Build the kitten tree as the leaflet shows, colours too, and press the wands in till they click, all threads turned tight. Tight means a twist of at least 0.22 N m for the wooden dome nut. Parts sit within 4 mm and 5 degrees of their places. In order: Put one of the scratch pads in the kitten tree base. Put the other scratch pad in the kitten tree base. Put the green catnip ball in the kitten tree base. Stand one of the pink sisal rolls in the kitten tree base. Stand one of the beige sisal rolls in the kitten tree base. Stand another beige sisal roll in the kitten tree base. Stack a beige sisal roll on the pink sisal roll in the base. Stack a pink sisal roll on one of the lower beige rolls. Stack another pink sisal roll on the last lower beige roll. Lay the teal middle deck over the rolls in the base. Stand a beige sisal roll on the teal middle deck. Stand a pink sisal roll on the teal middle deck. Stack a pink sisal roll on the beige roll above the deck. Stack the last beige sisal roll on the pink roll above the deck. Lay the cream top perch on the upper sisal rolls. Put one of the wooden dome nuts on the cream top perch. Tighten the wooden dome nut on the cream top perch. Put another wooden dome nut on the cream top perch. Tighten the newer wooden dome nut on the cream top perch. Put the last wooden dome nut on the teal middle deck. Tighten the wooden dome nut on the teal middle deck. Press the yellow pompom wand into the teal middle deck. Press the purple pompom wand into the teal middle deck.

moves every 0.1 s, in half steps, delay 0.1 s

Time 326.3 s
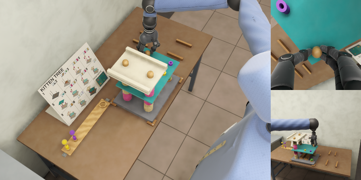C556 R517820539500600500405500470022t500477675i515521677m485523678e620706518

R500494496500594500500
R500494496501594498500t500511497m500489497
R499494497501592498500t500511496
R497494497500592500500i500493498e496514498
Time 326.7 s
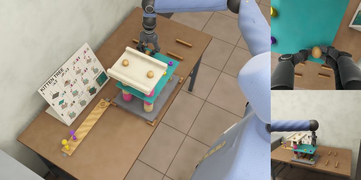C556 R517820538501600500408500540022t500477676i515521677m485522678e620709518

R497494497500592500500
R499494497500594500500t500508497i500496498m500492497
R499494497500594500500t500503499i500498499m500497499e496514498
R498494499500594500500t500499500i500501500m500501500
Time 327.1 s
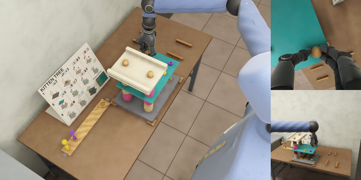C556 R516820538501600500457500590022t500477676i515521677m485522678e620712518

R498494499500562500500t500498500i500502500m500502500
R499496497500524500500t500498500i500504500m500504500
R500496496t500497500i500504500m500505500
Rt500496500i500506500m500505500
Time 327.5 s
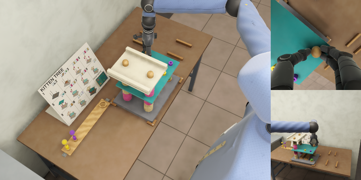C556 R516820539501600500493500600028t500473676i515524677m485525678e619714517

Ri500505501m500504500
hold
R499496497500484500500
R502496496500446500500
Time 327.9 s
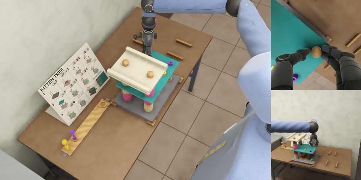C556 R516820538501600500491500600037t500470676i515529678m485529678e619714517

R503496497500416500500e497490501
R503498497502408501500
R503496497502408501500e499486502
R503496497500408500500
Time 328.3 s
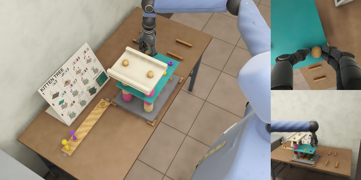C556 R517820538500600500435500576037t500470676i515529678m485529678e620712518

R503496499500408500500
R503498499500406500500e493488501
R502496501500408500500
R500496500500408500500
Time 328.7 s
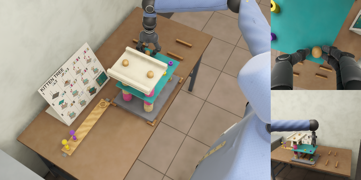C556 R517820539500600500403500524037t500470676i515529678m485529678e620708518

R501496498500406500500
R501494498500408500500e488484501
R500496500502410501500
R500496500502408501500
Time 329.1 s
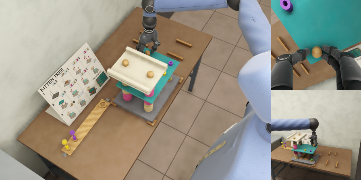C556 R517820539500600499415500447037t500470676i515529678m485529678e619705518

R500496500500406500500
R498496499500402500500e484480501
R498498499500402500500
R496494498502404501500
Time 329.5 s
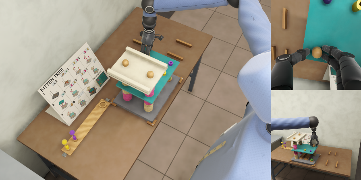C556 R517820540501600499471500404037t500470676i515529678m485529678e618701518

R497496497502404501500
R497496497500402500500
R499496497500404500500e485480500
R497496497500404500500
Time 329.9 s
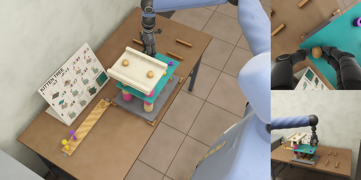C556 R516820540501600499544499410037t500470676i515529678m485529678e616698518

R497496497502404501500
R498498495502404501500
R500496496500404500500e486480498
R498496495500404500500
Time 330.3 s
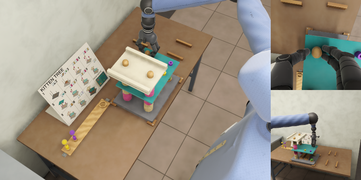C556 R516820540501600500593499463037t500470676i515529678m485529678e614693518

R498496495500402500500
R498494495500402500500
R501496494500404500500t500504500i500495500m500495500e484480497
R501496494500404500500
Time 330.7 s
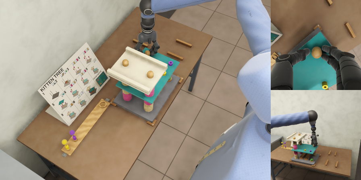C556 R516820539501600500593499536037t500470676i515529678m485529678e611688517

R501496494500404500500t500504500i500495500m500495500
R501496494499402502500t500504500i500496500m500495500e486476496
R502498495500434500500t500504499i500497499m500497499
R501496498502512501500t500512496i500491497m500491497
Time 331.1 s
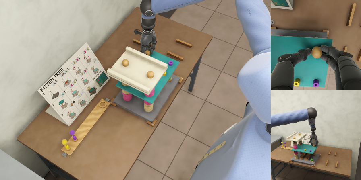C556 R516820539501600500547499588026t500475676i515523678m485524678e609682517

R498496499500574500500t500515494i500489495m500487495
R500496500500596500500i500490497
R500496500500598500500t500514495i500489497m500487496
R500494500500598500500e501528503
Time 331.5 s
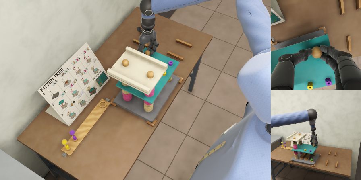C556 R516820539501600500584499554021t500478675i515520677m485523677e610685517

R500494500500598500500t500515495
R500496500502596501500t500514495
R502496501502598501500t500512496i500491497m500489497
R502496501500596500500t500511496i500492497e502526501
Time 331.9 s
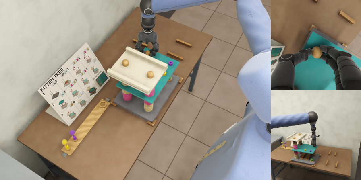C556 R516820540501600500598499482021t500478676i515520677m485523677e613690518

R503496499500596500500t500510496m500490497
R503496499500596500500t500509497i500493498m500491497
R503496499500598500500i500494498e505520502
R503496499500598500500
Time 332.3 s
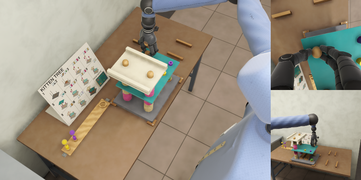C556 R516820540501600500568499426021t500477676i515520677m485523678e615696518

R503496497500598500500
R503496497500596500500
R503496497501598498500e500522500
R503496497501596498500t500508497m500492498
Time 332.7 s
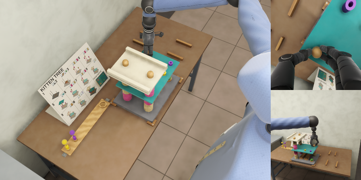C556 R517820540501600499491499400022t500478676i515521677m485523678e617700518

R502496496500596500500
R502496496500596500500e505514498
R502496495500596500500
R500496496501592498500
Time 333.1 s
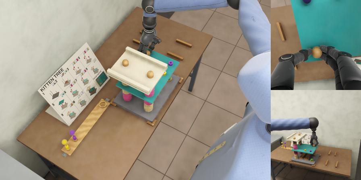C556 R517820539500600499426500433022t500478676i515521677m485523678e619704518

R500494496501592498500
R500496496500592500500
R500496496500592500500e498514499
R500496496500592500500
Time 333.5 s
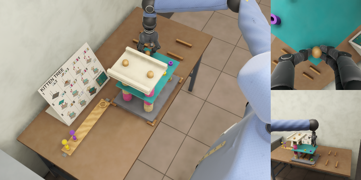C556 R517820539500600500400500497022t500477676i515521677m485523678e620708518

R499496497500592500500
R499494497500594500500
R499494497501594498500e492516498
R499496497501594498500
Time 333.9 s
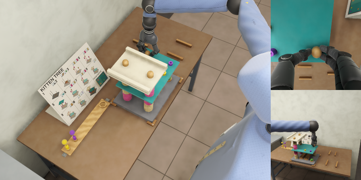C556 R517820538500600500422500563022t500477676i515520677m485522678e620711518

R499496497500594500500t500505499i500497499m500496499e494512499
R498494499500594500500t500501500i500499500m500499500
R498494499500580500500t500499500i500502500m500501500
R499496497500542500500t500498500i500503500m500503500
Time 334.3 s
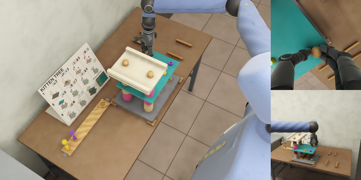C556 R516820538501600500474500597023t500476676i515520677m485522678e619713517

R500496496500512500500t500497499i500504500m500505500
Rt500496499i500506500m500506500
Rt500495500i500507500
Rt500497500i500505500
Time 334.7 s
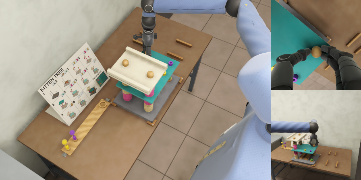C556 R516820538501600500493500600033t500471676i515526678m485528678e619715517

R502498496502470501500t500499501
R502498496502430501500e495490502
R503496497500410500500
R503496497500406500500
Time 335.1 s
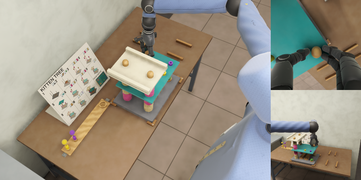C556 R516820538501600500460500591037t500470677i515530678m485529678e620713518

R503496499500408500500t500499500
R503496499500408500500e493488501
R503496499500408500500
R503496499500406500500
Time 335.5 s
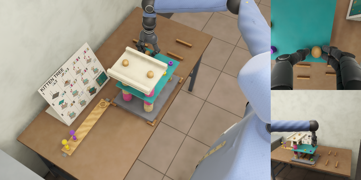C556 R517820539500600500410500543038t500469677i515530678m485529678e620710518

R503496499500408500500e493488501
R502496501502410501500
R500496500502408501500
R501496498500406500500e488486501
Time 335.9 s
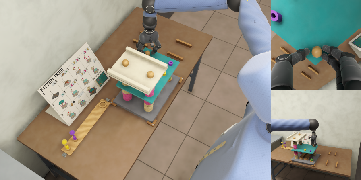C556 R517820539500600500403500474038t500469677i515530678m485529678e620707518

R498496499500408500500
R500496500500406500500
R500496500500406500500e486486502
R498496499500404500500
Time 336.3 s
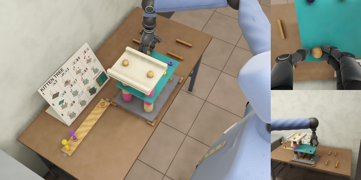C556 R517820540501600499444500417038t500469677i515530678m485529678e619704518

R496496498502402501500
R497496497502402501500e488486501
R499496497500404500500
R497496497500404500500
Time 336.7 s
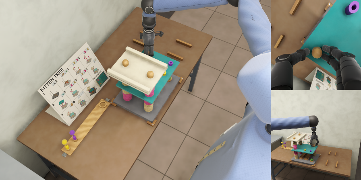C556 R517820540501600499516499401038t500469677i515530678m485529678e617700518

R497498497500404500500e483482499
R497496497502404501500
R497494497502404501500
R500496496500402500500
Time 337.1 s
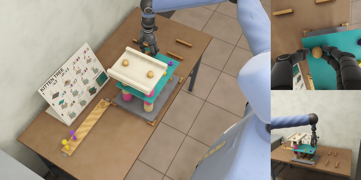C556 R516820540501600500578499437038t500469677i515530678m485529678e614695518

R498496495500404500500e486478498
R498498495500404500500
R498496495500402500500
R499494493500404500500t500504500i500498500m500497500
